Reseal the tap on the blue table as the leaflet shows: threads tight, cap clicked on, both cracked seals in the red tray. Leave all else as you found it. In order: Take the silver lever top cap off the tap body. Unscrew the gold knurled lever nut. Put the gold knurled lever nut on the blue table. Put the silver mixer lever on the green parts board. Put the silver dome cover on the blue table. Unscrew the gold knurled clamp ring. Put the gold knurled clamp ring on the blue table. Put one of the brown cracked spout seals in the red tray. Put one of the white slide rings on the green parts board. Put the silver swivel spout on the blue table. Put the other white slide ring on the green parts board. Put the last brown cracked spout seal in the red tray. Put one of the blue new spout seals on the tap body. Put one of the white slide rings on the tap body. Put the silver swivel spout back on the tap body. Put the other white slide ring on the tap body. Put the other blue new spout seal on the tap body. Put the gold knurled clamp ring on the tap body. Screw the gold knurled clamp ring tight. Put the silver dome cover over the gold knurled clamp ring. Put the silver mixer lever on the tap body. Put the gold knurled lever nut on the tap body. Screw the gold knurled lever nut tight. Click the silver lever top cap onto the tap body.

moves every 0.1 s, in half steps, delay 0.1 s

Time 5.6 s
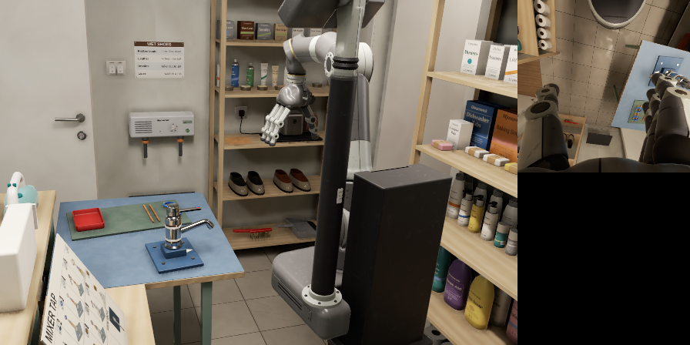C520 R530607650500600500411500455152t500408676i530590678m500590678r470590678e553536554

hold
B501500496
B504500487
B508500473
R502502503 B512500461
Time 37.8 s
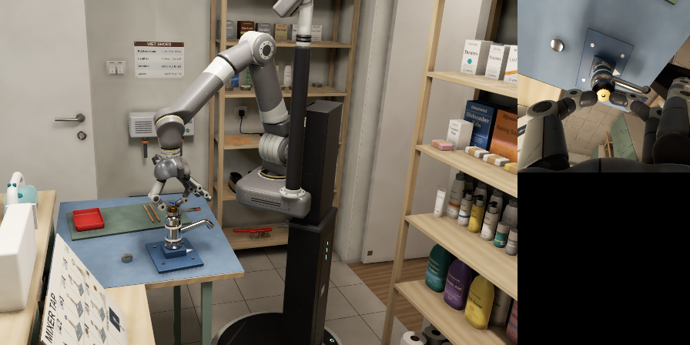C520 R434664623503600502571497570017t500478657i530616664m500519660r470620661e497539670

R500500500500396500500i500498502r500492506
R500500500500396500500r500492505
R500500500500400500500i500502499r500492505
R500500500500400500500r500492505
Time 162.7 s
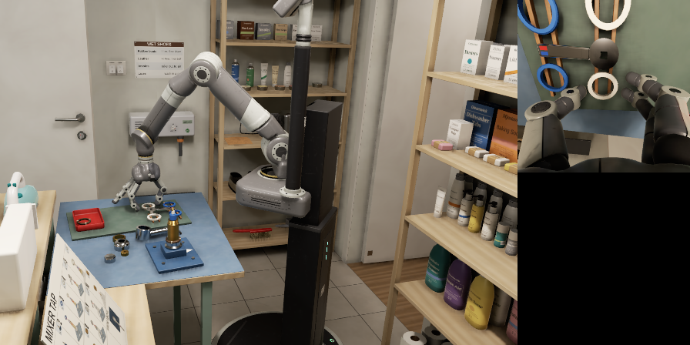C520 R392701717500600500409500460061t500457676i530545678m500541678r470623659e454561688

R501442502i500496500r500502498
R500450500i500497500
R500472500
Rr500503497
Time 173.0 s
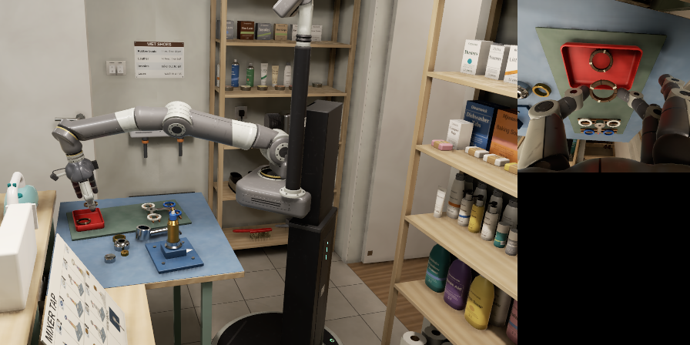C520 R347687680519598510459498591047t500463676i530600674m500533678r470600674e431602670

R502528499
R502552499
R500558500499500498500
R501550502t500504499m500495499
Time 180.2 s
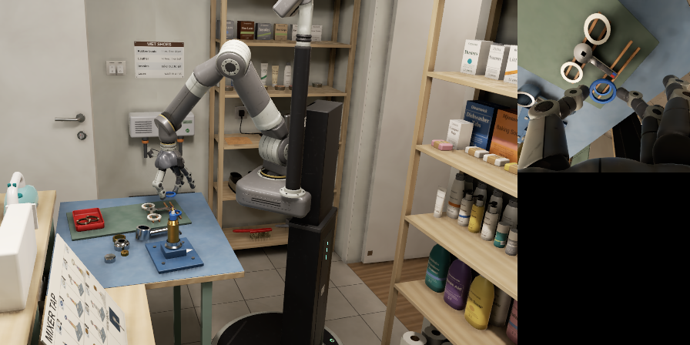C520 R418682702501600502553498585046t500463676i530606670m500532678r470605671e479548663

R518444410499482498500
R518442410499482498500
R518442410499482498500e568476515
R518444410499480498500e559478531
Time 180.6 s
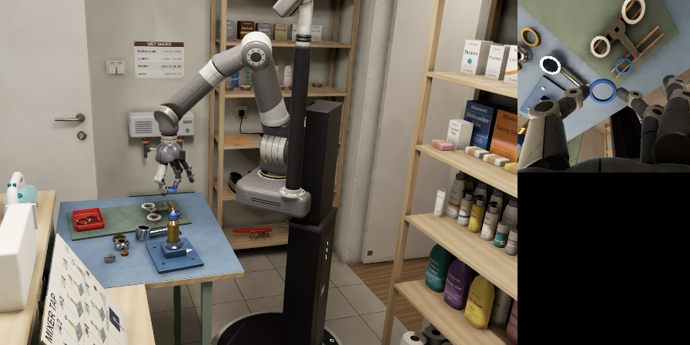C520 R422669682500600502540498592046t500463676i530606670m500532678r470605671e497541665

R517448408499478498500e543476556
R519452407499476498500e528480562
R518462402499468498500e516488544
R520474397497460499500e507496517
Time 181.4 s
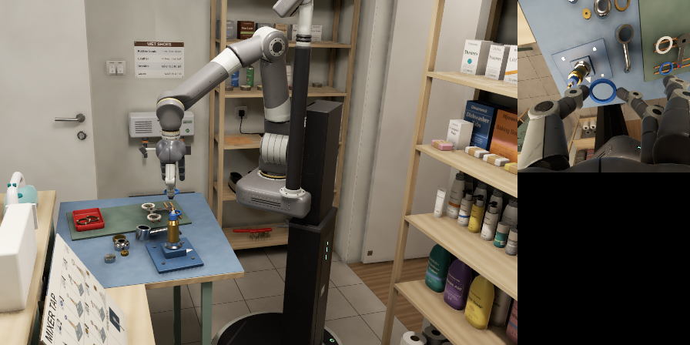C520 R431655638500600501485499599046t500463676i530606670m500532678r470605671e508536675

R515504425497460499500
R511502450497472499500
R505500476
hold
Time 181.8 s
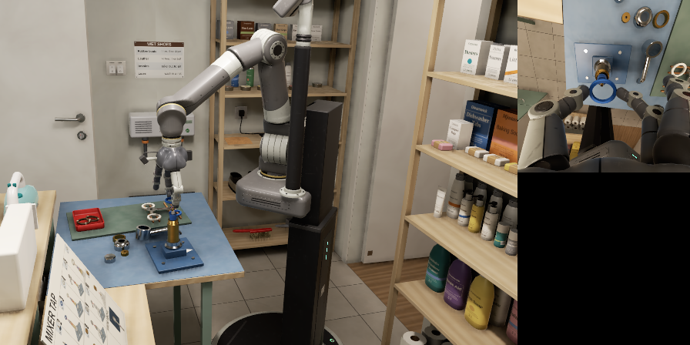C520 R434656623500600501459500591046t500463676i530606670m500532678r470605671e507537668

R500500500500500500500
hold
hold
R501504502
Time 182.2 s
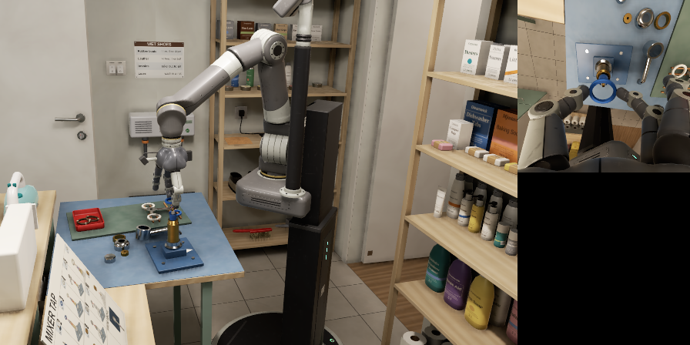C520 R434656623500600501459500591046t500463676i530606670m500532678r470605671e507537668

R500514504
R499534503
R500550500
R500560500498500501500
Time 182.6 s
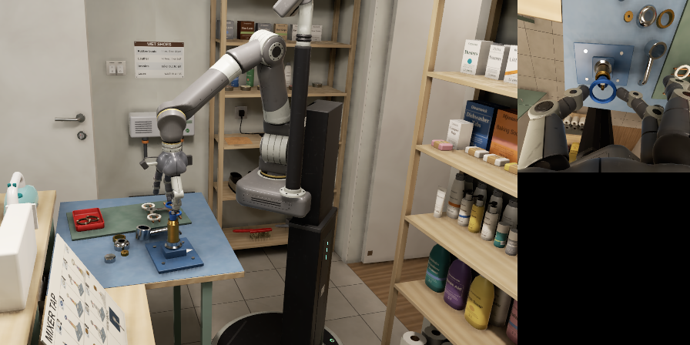C520 R434661623501600501459500591046t500463676i530606670m500532678r470605671e506538666

R501564502
R501564502
R500562500
R500562500
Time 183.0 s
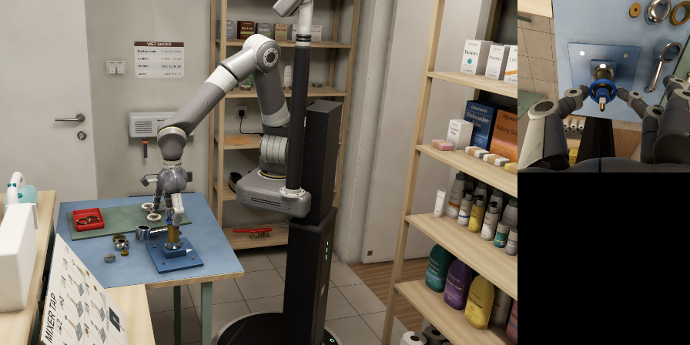C520 R434675623500600500459500591046t500463676i530606670m500532678r470605671e501542659

R501562502
R501556502
R501544502
R501524502
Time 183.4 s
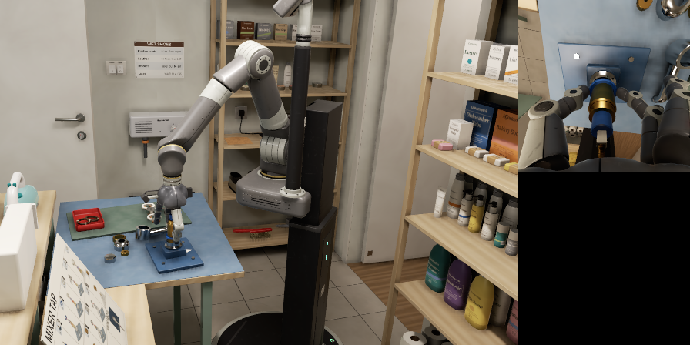C520 R434689623500600500459500591046t500463676i530606670m500532678r470605671e496546651

R501506502500500500500
hold
R500500500
Rt500503499m500496499
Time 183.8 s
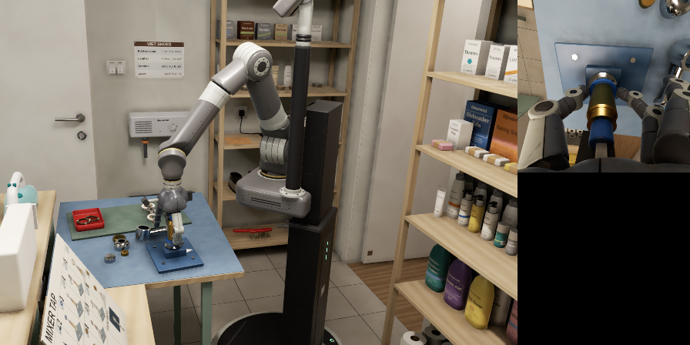C520 R434690623500600500459500591046t500463676i530606670m500532678r470605671e494548650

Rt500501500m500499500
Rt500499500m500501500
Rt500498500m500502500
Rt500496500m500503500
Rt500495500m500504500
Ri500509494m500507500r500510494
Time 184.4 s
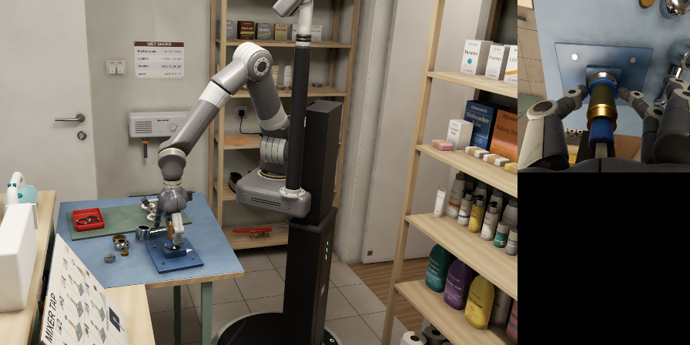C520 R434690623500600500459500591051t500460676i530606670m500535678r470605671e494548650

Ri500513491r500515491
Ri500513491r500515489
Ri500510492r500510492
R500496500i500507494r500505496
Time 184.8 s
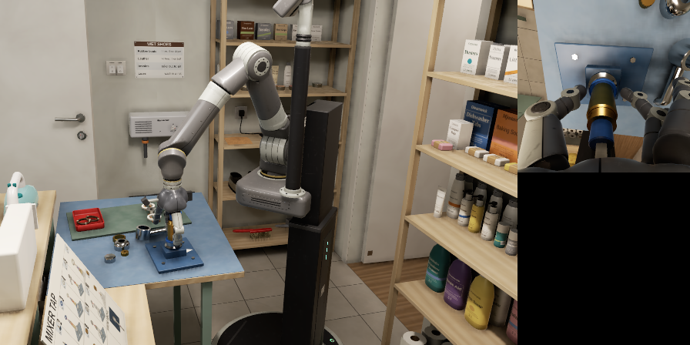C520 R434690623500600500459500591060t500457676i530618662m500541678r470619662e494548650

R500476500i500505496r500505496
R500454500r500505496
R501450502r500503497
R501458502
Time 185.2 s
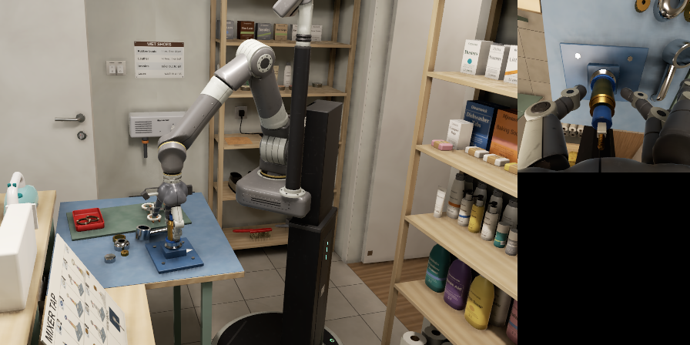C520 R434684623500600500459500591061t500457676i530624657m500541678r470623658e497545653

R500476500e516494507
R500492500
hold
hold
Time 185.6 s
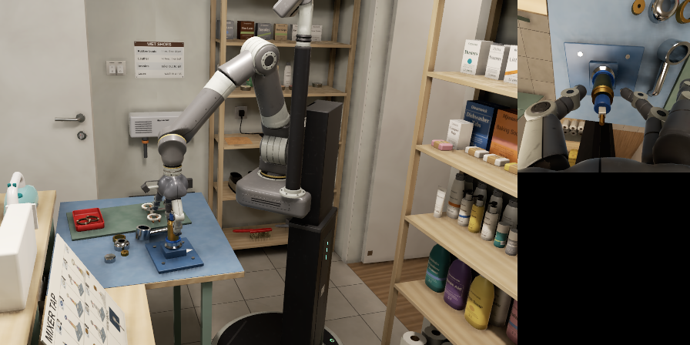C520 R434679623500600500459500591061t500457676i530624657m500541678r470625657e500543655

R500500500
Rt500493503i500496504m500507502
Rt500476505i500485511m500523504
Rt500461503i500474518m500534503
Rt500459498i500473516m500541498
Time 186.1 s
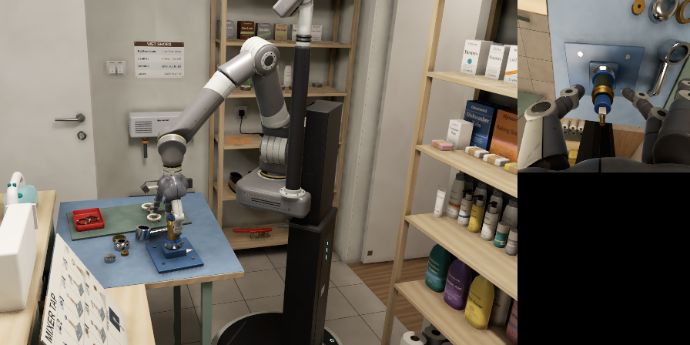C520 R434679623500600500459500591075t500450678i530620661m500549680r470625657e500544655

Ri500479511m500529496
Rm500517496
Rt500491497m500506498
Rt500495498
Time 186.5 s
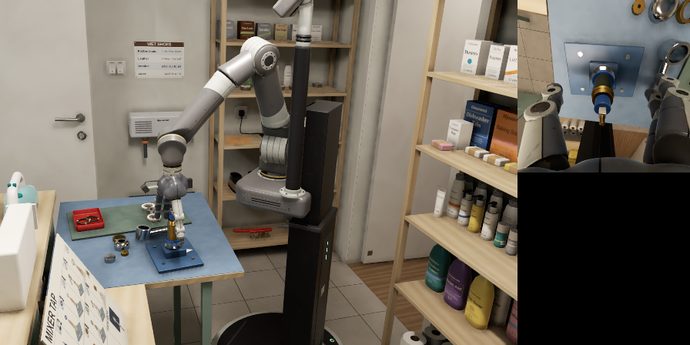C520 R434679623500600500459500591152t500411677i530592677m500588679r470625657e500544655

R500496500t500497499
R500480500
R500460500
R500442500
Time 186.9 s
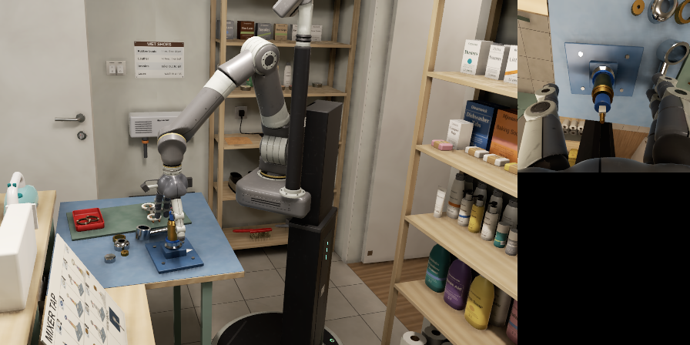C520 R434677623500600500459500591152t500407676i530591678m500590678r470625657e500543656

R500430500
R501426502
R498428505500498500500t500505500i500496500m500496500
R489438525502482499500t500512500i500488500m500488500
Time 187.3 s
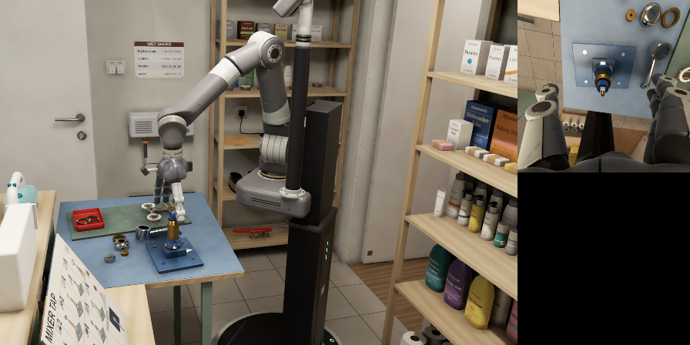C520 R434663623500600500459500591152t500407676i530591678m500590678r470625657e505539665

R478454547502462499500i500489500m500488500
R468478569502444499500t500510499i500489499m500489499
R461496586502434499500t500508499i500489499m500489499
R460508592500430500500t500507500i500489500m500489500
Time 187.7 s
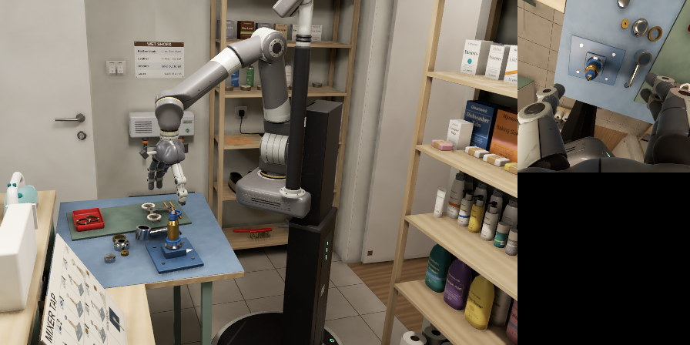C520 R430652633500600500436500577135t500419676i530578678m500577678r470625657e506536674

R460510592500432500500t500507500i500488500m500488500
R461516593501436502500t500507500i500487500m500487500
R458524597501442502500t500508500i500488500m500488500
R457534595501452502500t500508499i500488500m500488500
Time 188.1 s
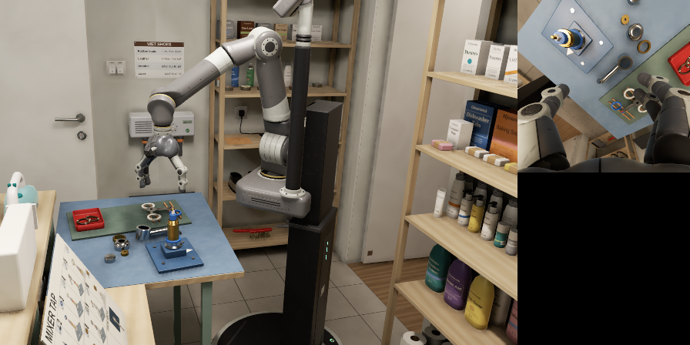C520 R420655654500600500406500534112t500427676i530563678m500563678r470625657e503536678

R458542593501462502500t500509499i500488500m500487500e457512485
R460546592501468502500t500509500i500488500m500488500
R462548591501472502500t500510500i500488500m500489500
R460550592501474502500t500511500i500495500m500495500
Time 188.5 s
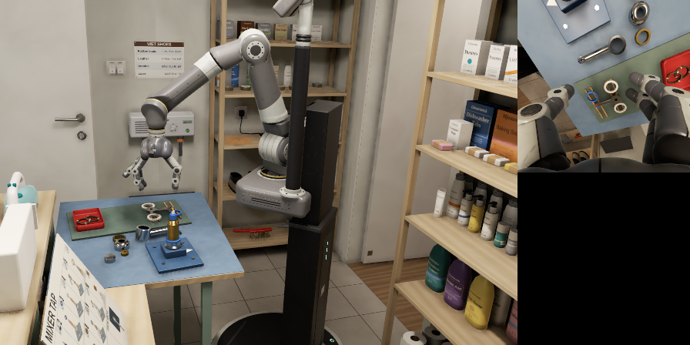C520 R411664674499600499400499502088t500436676i530549678m500548678r470625657e493539676

R461552589501474502500t500511500i500495500m500496500
R461552589501474502500t500510500
R461550589501474502500t500512500m500498500
R463550590499474503500t500501500i500498500m500498500r500499501
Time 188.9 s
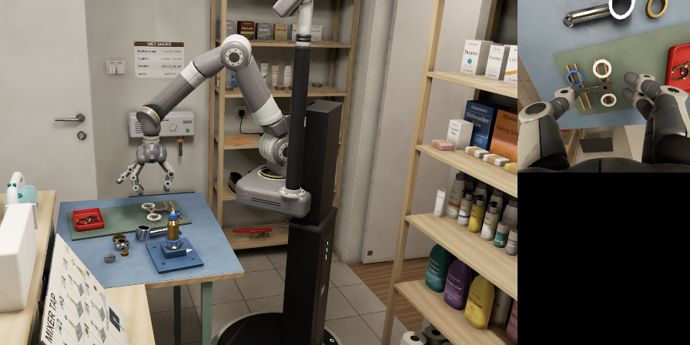C520 R402675695500600500402500481071t500448676i530542678m500542678r470625657e478545677

R464550587499474503500t500502500i500496500m500496500r500493506
R468540573501480502500i500499500m500500501r500500501
R477528552501486502500t500505500i500498500m500498500r500499501
R488516527499490503500t500504500i500502500m500501500r500504497
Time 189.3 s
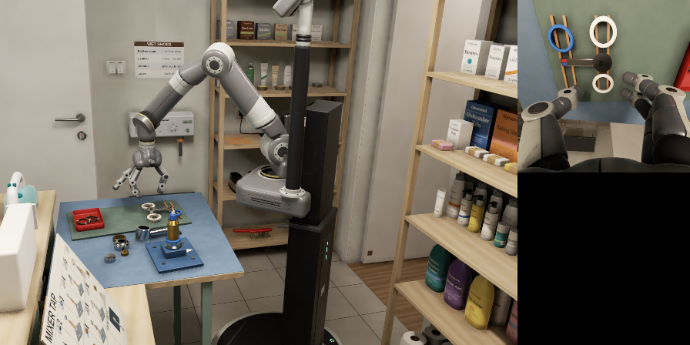C520 R394686714500600499407500463064t500452676i530539678m500539678r470621660e463553685

R497506511t500501500i500501500r500502498
R499500503501500502500t500503500r500501499
Ri500501500r500501499
Rr500504496
